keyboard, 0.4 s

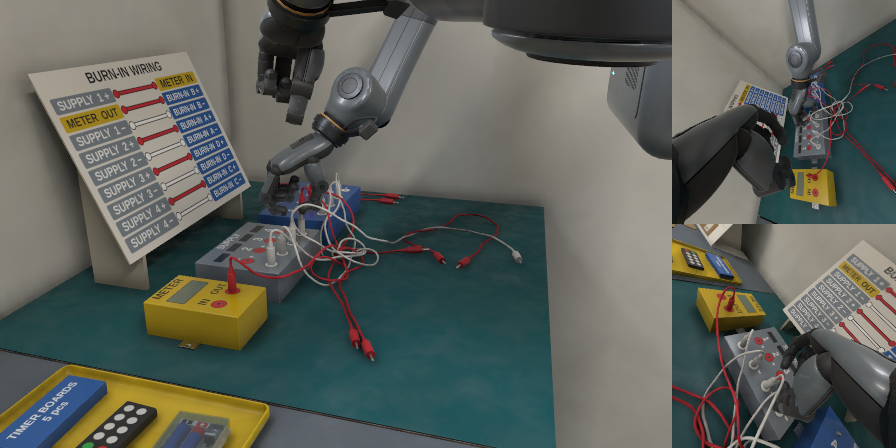R -73 325 919, -5 100 -4, -98 -6 -21, 8, tips 17 29 107, 25 63 109, 6 44 75, -13 40 67. L -55 131 706, -16 99 5, 21 9 -97, 7, tips 17 -30 108, 25 -63 109, 6 -44 75, -13 -40 66. Base. Camera 424, 0 35 94, 100 0 0

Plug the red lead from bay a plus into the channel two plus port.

R> d4 r32 w12 i2 e4 j1 x1
